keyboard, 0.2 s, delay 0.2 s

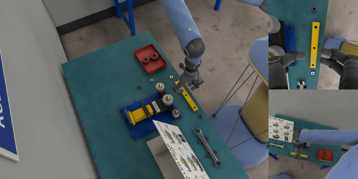R 201 1104 636, 0 100 0, 91 0 42, 40, tips 0 -32 158, 15 30 160, -15 30 160. Base. Camera 1182, -7 86 51, 100 8 0

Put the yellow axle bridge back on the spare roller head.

> f1
